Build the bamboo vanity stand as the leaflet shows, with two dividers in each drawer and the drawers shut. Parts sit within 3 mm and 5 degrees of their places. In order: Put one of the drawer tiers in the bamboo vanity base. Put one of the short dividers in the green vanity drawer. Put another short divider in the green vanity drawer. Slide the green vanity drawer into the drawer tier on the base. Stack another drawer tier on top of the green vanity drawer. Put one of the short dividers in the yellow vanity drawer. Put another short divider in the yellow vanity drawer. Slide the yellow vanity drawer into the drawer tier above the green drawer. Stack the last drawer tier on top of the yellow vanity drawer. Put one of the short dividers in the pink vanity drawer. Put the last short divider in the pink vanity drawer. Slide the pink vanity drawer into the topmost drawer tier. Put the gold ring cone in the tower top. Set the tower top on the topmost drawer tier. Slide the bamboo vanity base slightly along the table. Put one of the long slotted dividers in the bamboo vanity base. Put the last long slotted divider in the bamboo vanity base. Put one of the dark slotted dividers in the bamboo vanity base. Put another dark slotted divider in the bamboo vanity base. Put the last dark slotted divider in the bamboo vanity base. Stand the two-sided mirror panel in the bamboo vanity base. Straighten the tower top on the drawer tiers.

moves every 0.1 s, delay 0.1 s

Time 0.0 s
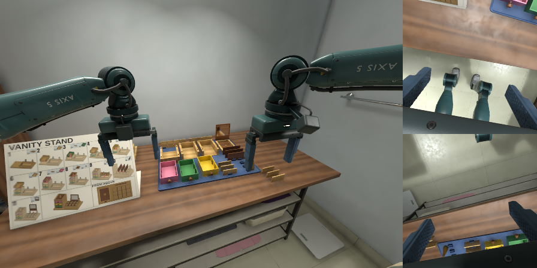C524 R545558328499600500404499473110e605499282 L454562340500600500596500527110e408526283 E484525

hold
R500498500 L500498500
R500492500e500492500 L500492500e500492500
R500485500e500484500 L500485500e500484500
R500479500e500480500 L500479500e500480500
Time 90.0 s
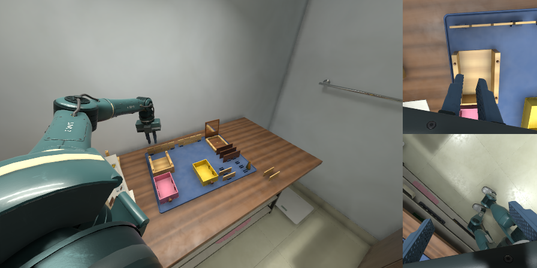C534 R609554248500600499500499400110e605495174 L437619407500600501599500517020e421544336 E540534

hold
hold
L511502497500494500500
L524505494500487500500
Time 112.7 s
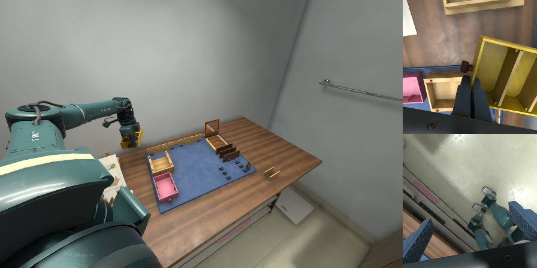C534 R609554248500600499500499400110e605496174 L416616398500600500483500599002e406545325 E540534

hold
hold
B499500501
B495500511
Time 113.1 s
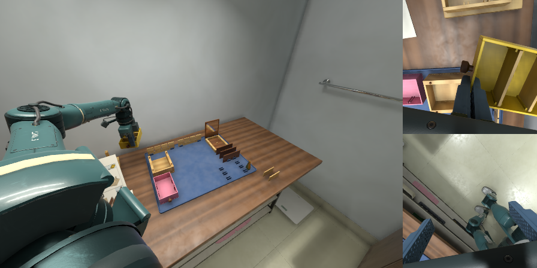C534 R609554248500600499500499400110e605496174 L416616398500600500483500599002e406545325 E540534

B487499529
B480498545
B478498550
B480499545
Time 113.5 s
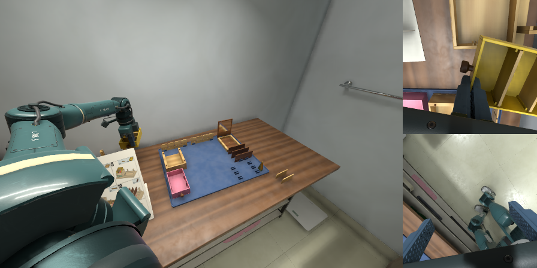C533 R609554248500600499500499400110e605496174 L416616398500600501483500599002e406545325 E540534

B486499532
B494500515
B497505514
B495512528
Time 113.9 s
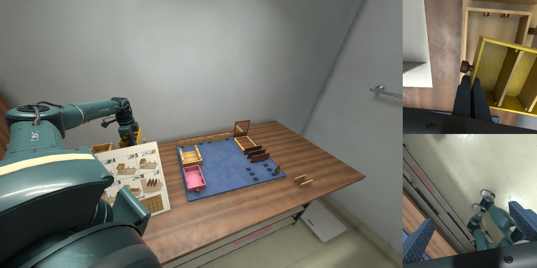C533 R609554248500600500500500400110e604496174 L416616398500600501483499599002e405545325 E540534

B491517544
B489519550
B490517544
B494511528
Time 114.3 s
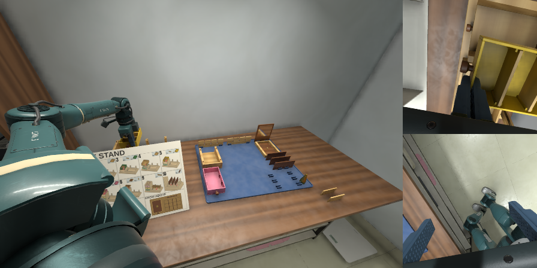C534 R609554248500600499500499400110e605496173 L416616398501600500483500599002e407545325 E540534

hold
hold
hold
hold
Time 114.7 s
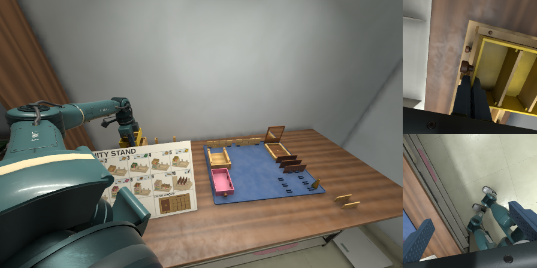C533 R609554248500600499500499400110e604496174 L416616398500600501483499599002e406545325 E540534

hold
hold
hold
L500504500
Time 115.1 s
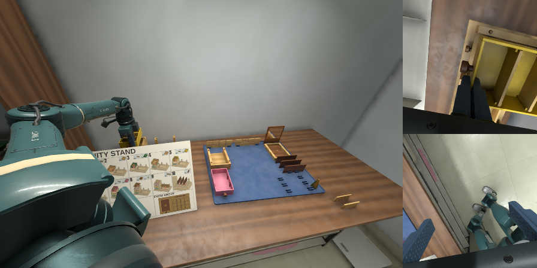C534 R609554248500600499500499400110e605496174 L416616398500600501483500599002e406545325 E540534

L500509501
L501511501
L501509500
hold
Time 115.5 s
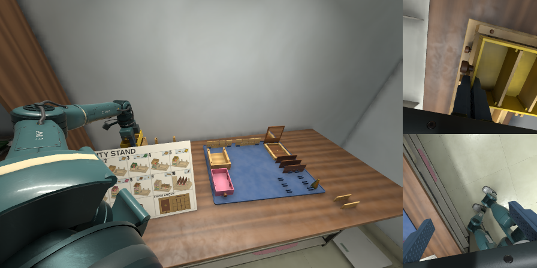C534 R609554248500600499500499400110e605496174 L416620398500600500483500599002e407545326 E540534

L500501500
hold
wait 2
L500501500
L500503500
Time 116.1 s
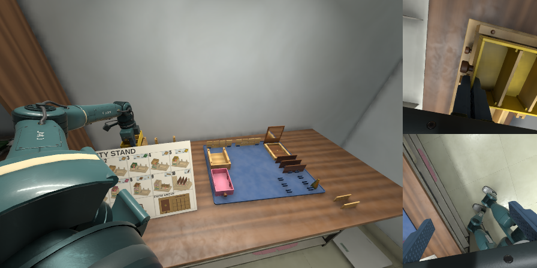C534 R609554248500600499500499400110e605496174 L416621398500600501483499599002e407545326 E540534

L500503500
L500503499
L500504499
L500505500
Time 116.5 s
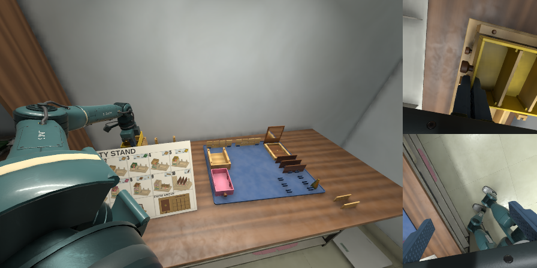C534 R609554248500600499500499400110e605496174 L416623398500600500483500599002e408545326 E540534

L500505501501500500500
L500505500
L500505500
L500505500
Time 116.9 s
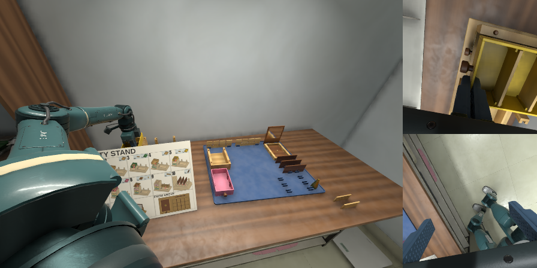C534 R609554248500600499500499400110e605496174 L416625398500600501483499599002e408545327 E540534

L500506500
L500506500
L500505500
L500505500
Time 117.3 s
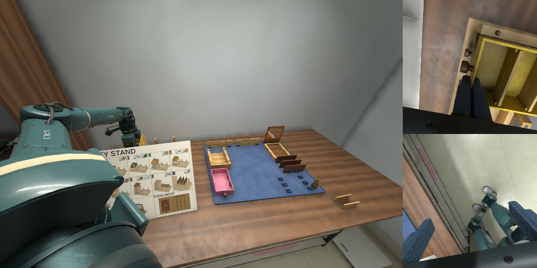C534 R609554248500600499500499400110e605496174 L416628398500600501483499599002e409545327 E540534

L500505500
L500505500
L500505500
L500505500
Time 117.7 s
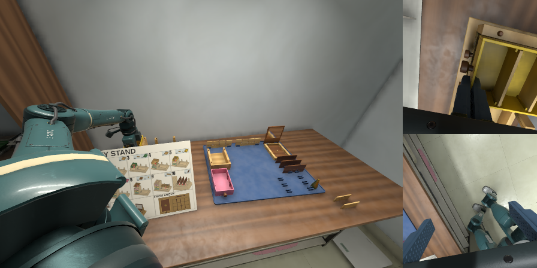C534 R609554248500600499500499400110e605496174 L416630398500600501483499599002e410546328 E540534

L500505500
L500505501
L500505501
L499505501
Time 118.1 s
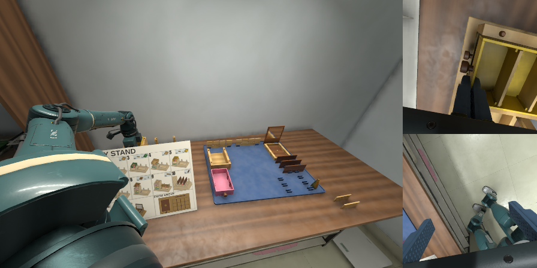C534 R609554248500600499500499400110e605496174 L416633398500600501483499599002e411546329 E540534

L499505501
L500505500
hold
L500501500
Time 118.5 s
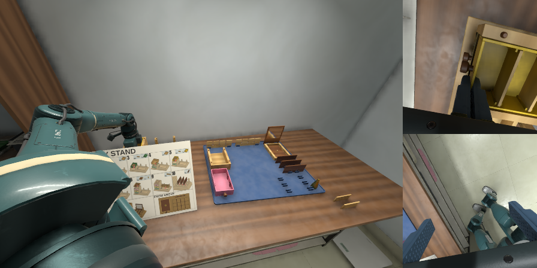C533 R609554248500600499500499400110e605496174 L416634398500600501483499599002e412547330 E540534

hold
hold
L500501500500500500518
hold
hold
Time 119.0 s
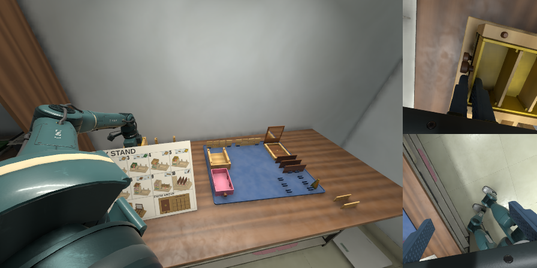C534 R609554248500600499500499400110e605496174 L416635398500600501483499599017e412547330 E540534

hold
L500494500
L500483500
L502471501500495500500
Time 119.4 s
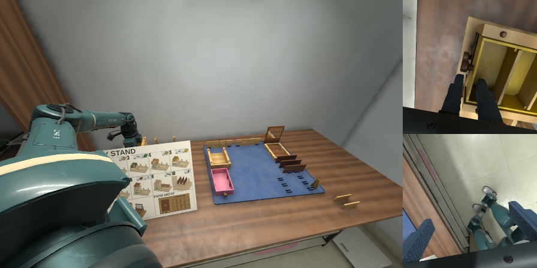C534 R609554248500600499500499400110e605496174 L416631398500600501483499599020e410546329 E540534

L506463502500486500500
L512469502499475500500
L516484503499464500500
L518496504500461500500
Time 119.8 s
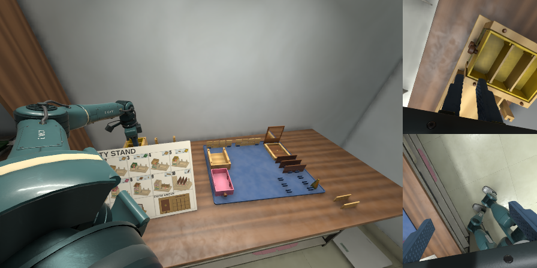C533 R609554248500600499500499400110e605496174 L421619399500600501449499586020e408545327 E540534

L516502503500465500500
L512503502500472500500
L509503501500480500500
L505502501500489500500
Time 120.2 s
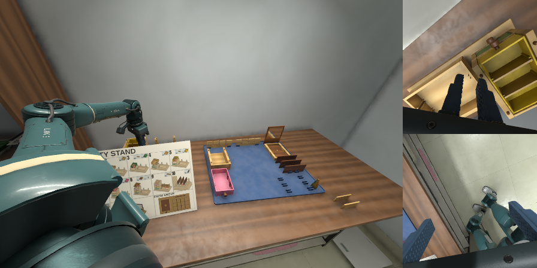C534 R609554248500600499500499400110e605496174 L426620400500600501418499557020e411545329 E540534

L502501501500496500500
hold
hold
B501499499
B504495496
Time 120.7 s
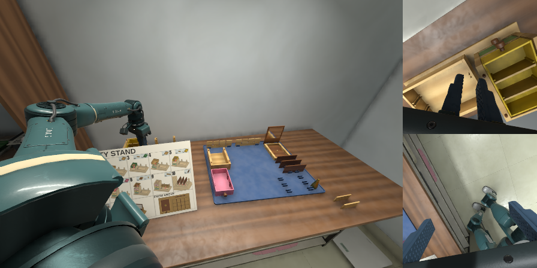C534 R609554248500600499500499400110e605496174 L427620401500600501416499554020e411545329 E540534

B510487491
B517479486
B522474482
L502499500 B524472481
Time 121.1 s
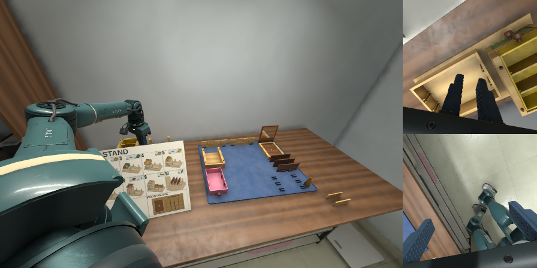C533 R609554248500600499500499400110e607496173 L427620401500600501416500554020e414545330 E540534

B522473482
B518478485
B511487490
B505495495
